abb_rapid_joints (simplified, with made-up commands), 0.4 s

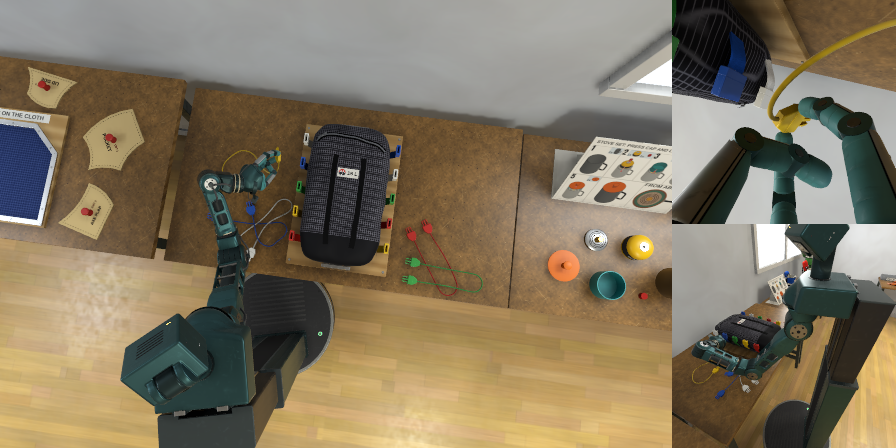R joints -7 29 94 -73 -112 -41, 588 -147 137, 57 -67 -47, 79 60 11, 36, tips 0 30 106, 21 12 157, -21 12 157. Torso joints 592. Base. Camera 182 -321 1524, 12 0 -99, -11 -99 -1
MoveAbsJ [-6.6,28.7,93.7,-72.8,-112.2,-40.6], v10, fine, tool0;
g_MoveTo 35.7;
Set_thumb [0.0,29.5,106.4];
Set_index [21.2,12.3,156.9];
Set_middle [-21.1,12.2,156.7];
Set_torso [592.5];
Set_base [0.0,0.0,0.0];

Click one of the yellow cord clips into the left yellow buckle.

MoveAbsJ [-7.6,30.3,104.4,-91.2,-111.1,-88.3], v300, fine, tool0;
g_MoveTo 20.8;
Set_thumb [0.0,29.4,106.4];
Set_index [1.9,1.6,148.7];
Set_middle [-2.3,1.9,148.7];
